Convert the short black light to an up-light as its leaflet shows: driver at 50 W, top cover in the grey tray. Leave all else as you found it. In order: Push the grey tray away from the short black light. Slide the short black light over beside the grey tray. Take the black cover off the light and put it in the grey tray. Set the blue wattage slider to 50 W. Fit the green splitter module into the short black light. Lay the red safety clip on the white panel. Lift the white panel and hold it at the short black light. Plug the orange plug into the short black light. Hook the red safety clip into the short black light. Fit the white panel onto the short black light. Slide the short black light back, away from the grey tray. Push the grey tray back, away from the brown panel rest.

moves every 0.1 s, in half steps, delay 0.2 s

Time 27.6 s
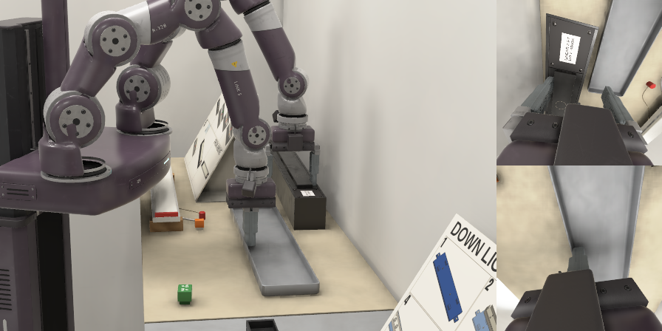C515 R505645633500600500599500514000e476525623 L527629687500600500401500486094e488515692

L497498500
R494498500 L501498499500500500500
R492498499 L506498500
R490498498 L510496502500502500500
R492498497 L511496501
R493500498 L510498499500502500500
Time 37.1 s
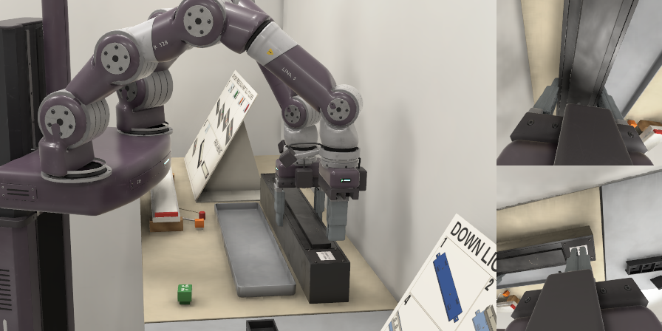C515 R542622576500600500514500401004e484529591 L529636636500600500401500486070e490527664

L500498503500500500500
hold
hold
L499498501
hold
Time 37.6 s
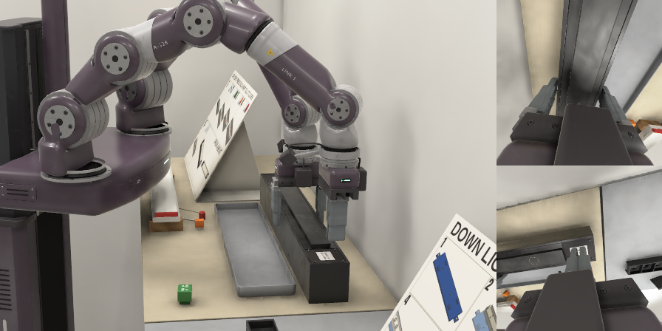C515 R542622576500600500514500401004e484529591 L529635636500600500401500485080e490527664

L499496501
L499482501
L499470501
L497470503
L497476503
L499484501
hold
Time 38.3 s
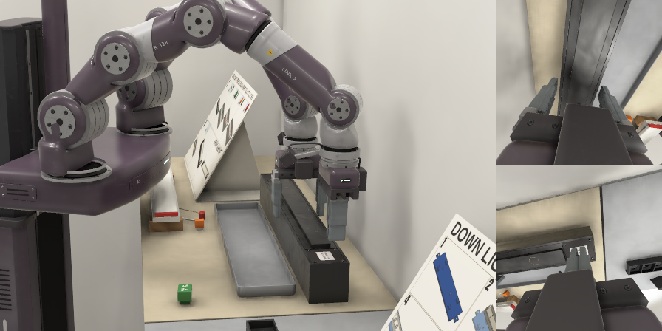C515 R542622576500600500514500401004e484529591 L529631636500600500401500485080e489524666

hold
L499498501
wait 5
L500500503
hold
L497498503
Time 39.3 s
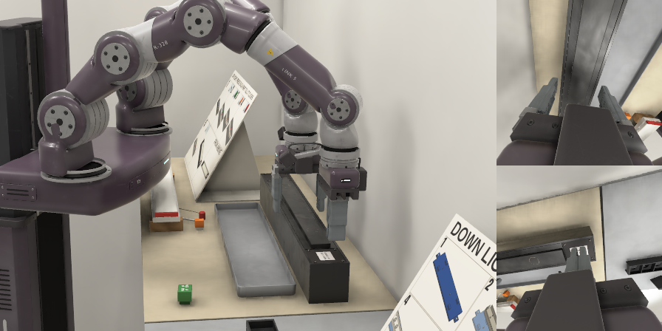C515 R542622576500600500514500401004e484529591 L529629636500600500401500485080e488523666

hold
L499498501
R498506504 L498498504500500500472
R498522510 L497500511
R499530514 L496500514500502500500
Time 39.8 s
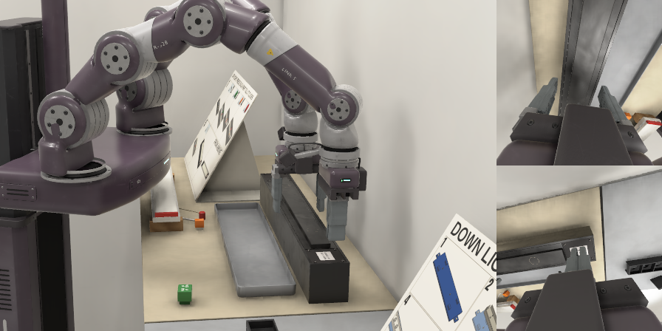C515 R542622577500600500514500401004e484529591 L529629637500600500401500485080e488523666

R499528514
R498524510
R498516504 L499500501
R499508501 L499502501
hold
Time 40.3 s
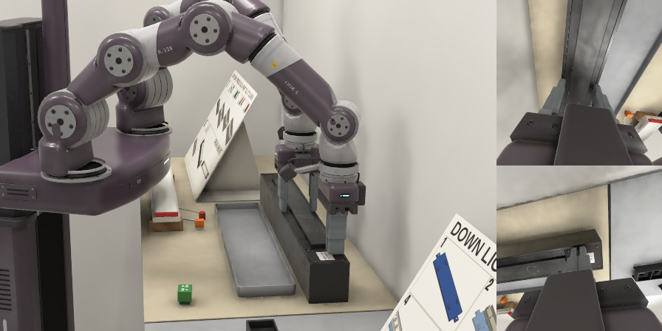C515 R542630579500600500514500401004e486532592 L529629639500600500401500486052e488523667

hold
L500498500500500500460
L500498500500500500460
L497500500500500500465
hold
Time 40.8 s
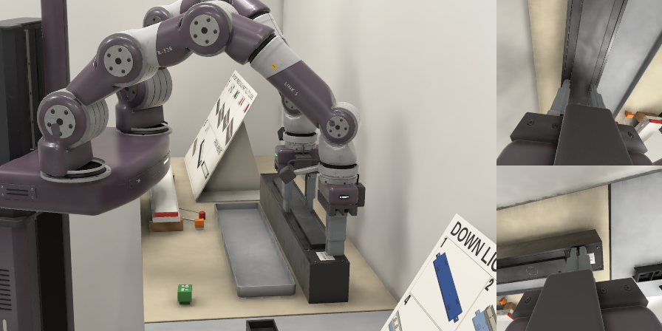C515 R543630579500600500514500401004e486533592 L529629639500600500401500486035e488523667

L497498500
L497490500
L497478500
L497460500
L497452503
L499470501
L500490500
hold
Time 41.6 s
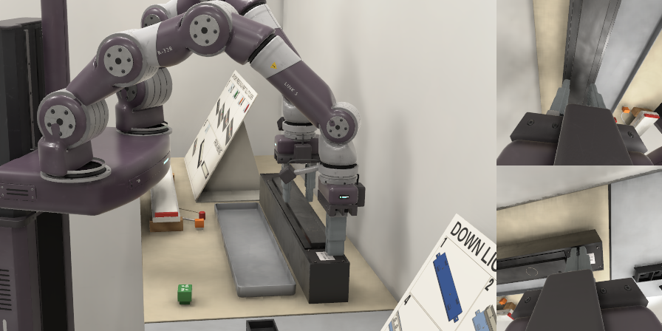C515 R543630579500600500514500401004e486533592 L528623639500600500401500486036e486519669

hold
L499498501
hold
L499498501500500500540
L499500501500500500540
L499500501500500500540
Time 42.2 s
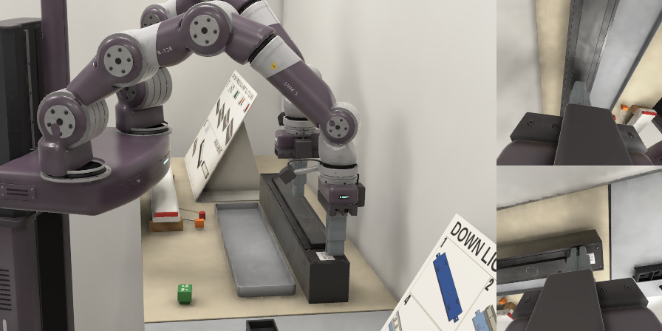C515 R543630579500600500514500401004e486533592 L529621638500600500401500486000e485519669

L499498501500500500521
hold
hold
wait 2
L499502501
L499516501
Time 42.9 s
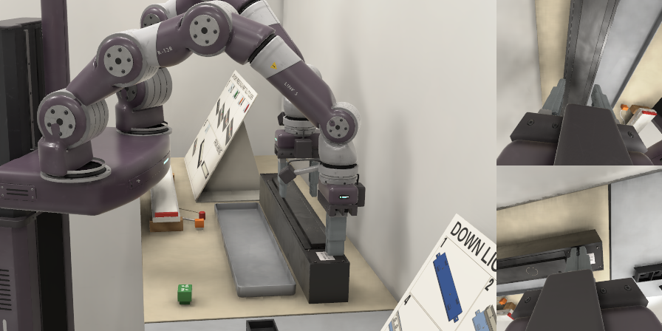C515 R543630579500600500514500401004e486533592 L528621638500600500401500486052e485519669

L499530501
L500532500
L500526500
L499518501
L499508501
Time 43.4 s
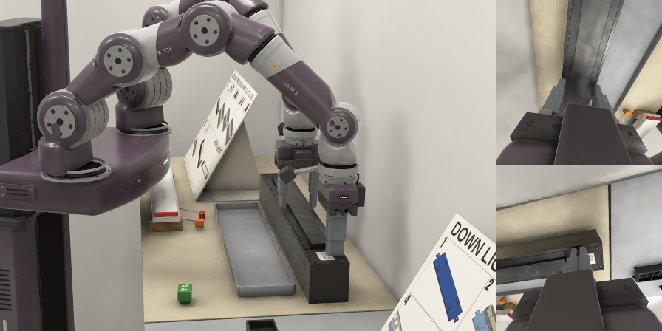C515 R543630579500600500514500401004e486533592 L528628638499600500401499486052e487522667

hold
hold
L499500501500500500460
L499500501500500500460
L499500501500500500460
L499500501500500500490
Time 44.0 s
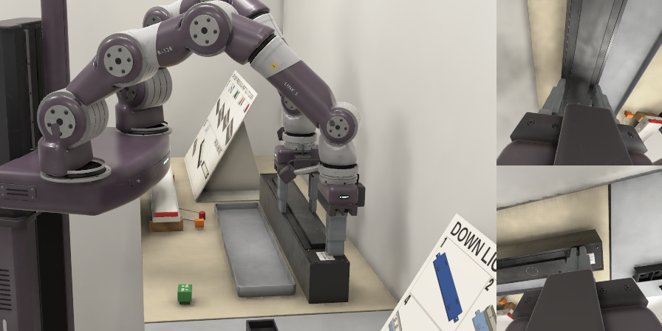C515 R543630579500600500514500401004e486533592 L528629639500600500401500486047e488523667

L499498501500500500490
L499490501500500500490
L500480500
L500464500
L499458501
L499470501
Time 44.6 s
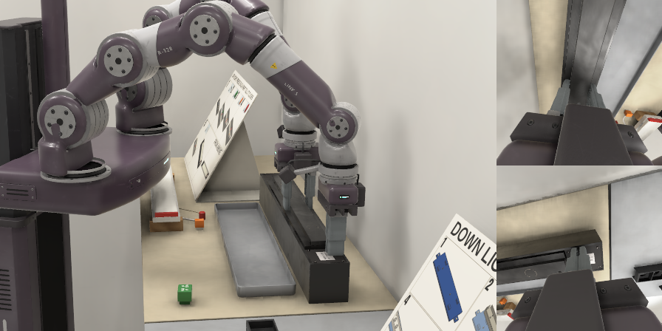C515 R543630579500600500514500401004e486533592 L529627639500600500401500486035e488522667

L500486500
hold
hold
L469500498
L438500493
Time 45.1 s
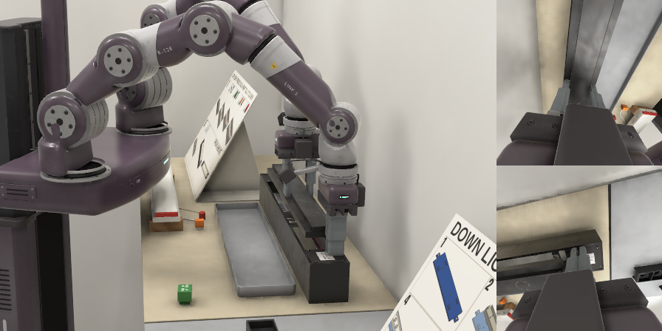C515 R543630579500600500514500401004e486533592 L529621638500600500401500486035e485519669

L421498490
L414504488
L423524485
L437546486
L460566488
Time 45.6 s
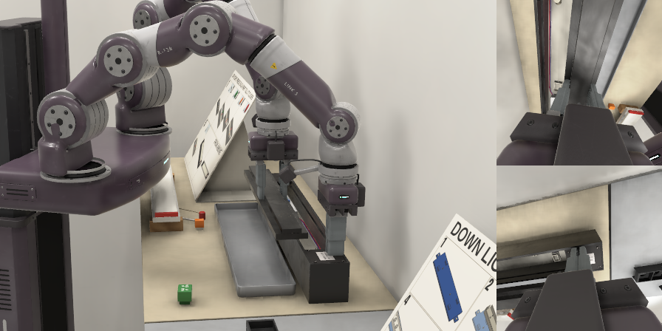C515 R543630579500600500514500401004e486533592 L513622636501600500401501486035e477515668

L479576489
L490568495
L496550498
L499530501
L499516501499500499515
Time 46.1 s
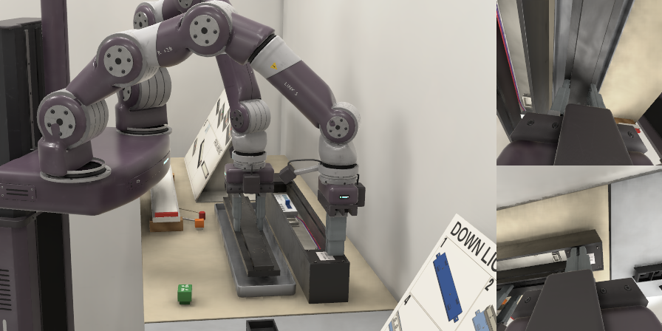C515 R543630579500600500514500401004e486533592 L503640633500600501401500486035e479523660

hold
hold
hold
hold
hold
R480478499500502500500 L500466500
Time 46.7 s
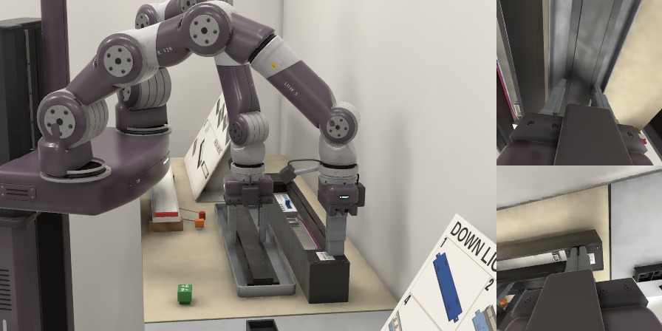C515 R543630579500600500514500401004e486533592 L503644633500600500401500486050e480526658

R459454496500504500540 L501434504500498500500
R425460491500504500540 L503430519500484500500
R393484488500504500531 L511440533500466500460
R383498486500504500500 L520454544501454501460
R380500486500504503500 L527466551501446501460
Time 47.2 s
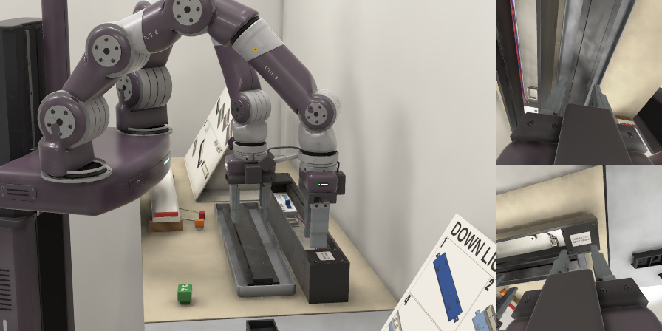C515 R531624577501600500511500401050e479524592 L504632635500600499403500478050e476519663

R382500484500504503500 L528474555501442501486
R382500484500504503500 L525478558501442499500
R379500487500506503500 L525482558501442499500
R382504487 L525488561501442499500
R392522486499504501500 L526492562501440499500
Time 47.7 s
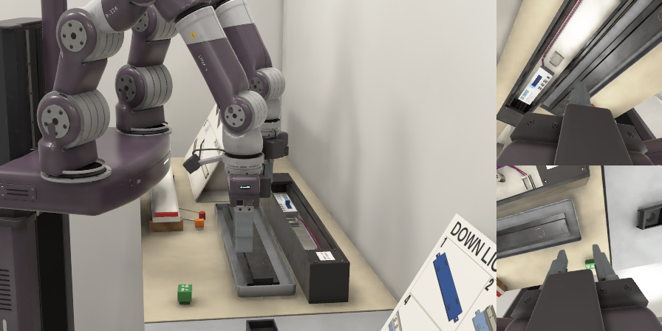C515 R499624573501600500507500400050e461512590 L511624649500600499426500433000e476512674

R409540487500504503500 L526496562501440501500
R441550494500502503500 L528498561501442501500
R477548499 L526500560503442500500
R493530501 L526502562501442499500
L525504561501444499500
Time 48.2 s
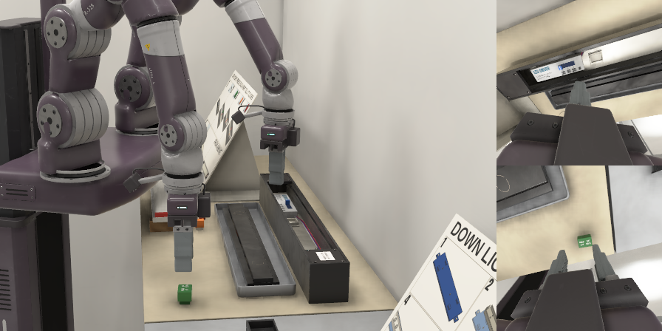C515 R476634570501600500504500400050e453511585 L519622666500600499473499404000e479511683

R496500501 L517516549501456499500
L511526533501470499500
L505520517501484499500
R500498500
L499500501
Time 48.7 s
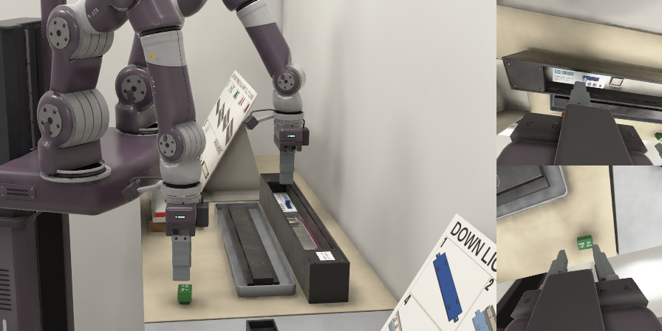C515 R476636570500600500504500400050e456514583 L525626678500600499513500401000e484513688

hold
hold
hold
L497522505
L494544508
L494542500
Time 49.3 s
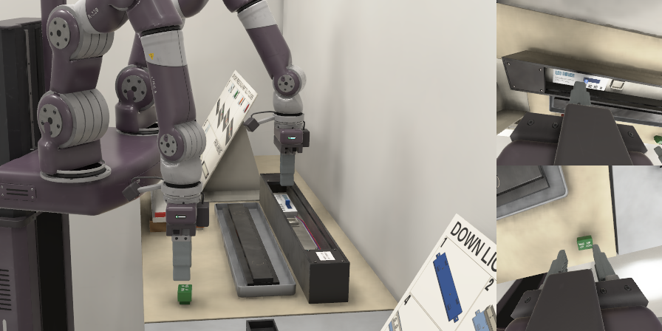C515 R476636570500600500504500400050e456514583 L525627678500600500514500401000e485514688

L498528489
L500514479500500500500
L502502472
L505498469
L503498470
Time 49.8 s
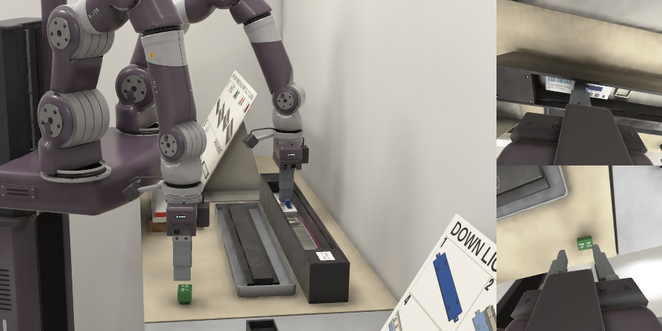C515 R476636570500600500504500400050e456514584 L524636676500600500514500401000e490519686

L503498482
hold
hold
R505514488 L499470501
R510530478 L499442501
